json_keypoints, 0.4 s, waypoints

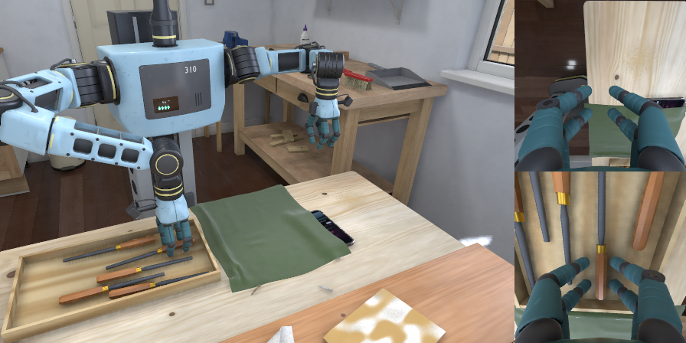R 382 -149 25, 0 0 -100, -99 11 0, 27, tips 19 -22 131, 19 21 131, -19 21 131, -19 -21 132. L 336 343 152, 0 0 -100, 99 -17 0, 22, tips 19 19 131, 19 -19 131, -19 -19 131, -19 19 131. Base. Camera 1027 -364 561, -73 50 -47, 56 83 1
{"right": {"points": [382.5, -148.0, 144.6, 405.6, -151.2, 24.6, 359.0, -146.1, 24.7], "thumb": [18.5, -21.8, 131.3], "index": [18.6, 21.3, 131.5], "middle": [-18.6, 21.2, 131.2], "ring": [-18.6, -21.4, 131.6]}, "left": {"points": [336.0, 343.3, 271.8, 356.8, 339.5, 151.8, 315.2, 346.8, 151.8], "thumb": [18.7, 19.3, 130.9], "index": [18.6, -19.2, 130.8], "middle": [-18.6, -18.9, 130.7], "ring": [-18.6, 19.0, 131.2]}, "base": [0.0, 0.0, 0.000]}

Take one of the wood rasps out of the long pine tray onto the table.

{"right": {"points": [381.8, -147.8, 141.2, 404.4, -150.7, 21.2, 359.1, -145.8, 21.2], "thumb": [18.5, -18.8, 131.3], "index": [18.6, 18.4, 131.4], "middle": [-18.6, 18.8, 131.2], "ring": [-18.6, -18.4, 131.5]}, "left": {"points": [335.9, 343.2, 271.9, 356.9, 339.4, 151.9, 314.9, 346.7, 151.9], "thumb": [18.7, 19.4, 130.9], "index": [18.6, -19.5, 130.9], "middle": [-18.6, -19.2, 130.8], "ring": [-18.6, 18.9, 130.7]}, "base": [0.1, 0.0, 0.000]}
